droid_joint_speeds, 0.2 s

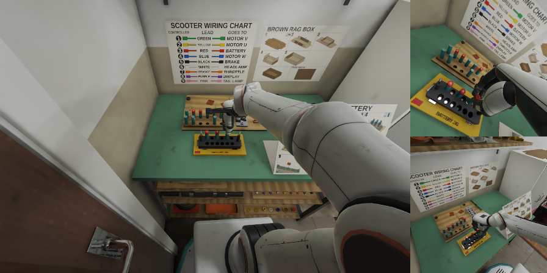R joints -1 -15 131 -14 31 1, 527 21 105, 0 -1 -100, 100 -5 0, 8, tips 22 52 176, 34 80 178, 9 83 178, -14 61 80, -31 59 72. Torso joints 371. Base. Camera 19 152 635, 66 -3 -75, -5 -100 0

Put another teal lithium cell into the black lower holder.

[0.01, 0.08, 0.09, 0.02, -0.20, 0.08, 1.00, 0.000, 0.000, 0.000, 0.000, 0.000, 0.000, 0.000, 0.000, 0.000, 0.000, 0.000, 0.000, 0.000, 0.000, 0.000, 0.000, 0.000, 0.000, 0.00]
